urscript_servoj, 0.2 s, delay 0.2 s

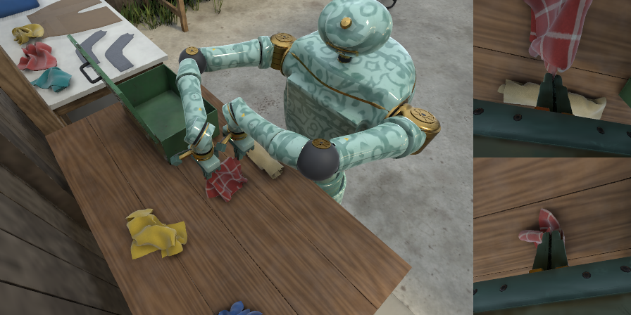R joints 106 29 -99 95 -117 100 35, 525 -119 111, 1 0 -100, -1 -100 0, 2. L joints 113 -9 -103 89 129 -91 122, 393 -113 111, 0 1 -100, 0 -100 -1, 2. Torso joints 254. Base. Camera 737 328 863, -36 -47 -81, -78 62 -2
servoj([1.8557, 0.5039, -1.7263, 1.6538, -2.0459, 1.7416, 0.6125]) # right
rq_move(250) # right
servoj([1.9658, -0.1490, -1.7981, 1.5609, 2.2458, -1.5819, 2.1253]) # left
rq_move(250) # left
set_torso([0.254])
set_base([0.000, 0.000, 0.0000])

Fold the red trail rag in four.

servoj([1.8214, 0.5969, -1.7507, 1.6889, -2.0665, 1.6951, 0.5790]) # right
rq_move(255) # right
servoj([1.9074, -0.2688, -1.8193, 1.4042, 2.2242, -1.5741, 2.1012]) # left
rq_move(255) # left
